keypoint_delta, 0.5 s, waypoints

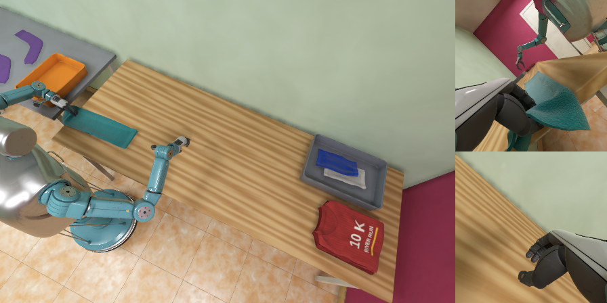R -164 1173 589, 8 99 12, 54 -15 83, 31, tips 15 24 124, 21 70 126, 4 70 125. L -887 1279 854, 42 89 -18, -82 45 34, 18, tips 15 -25 125, 21 -56 125, 4 -59 125. Base. Camera 1296, 7 90 44, 100 -8 0

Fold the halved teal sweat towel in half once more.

R482500506496500494500500502t500501500i500501500m500499500 L495498502482510510519489494t500509500i500481500m500485501
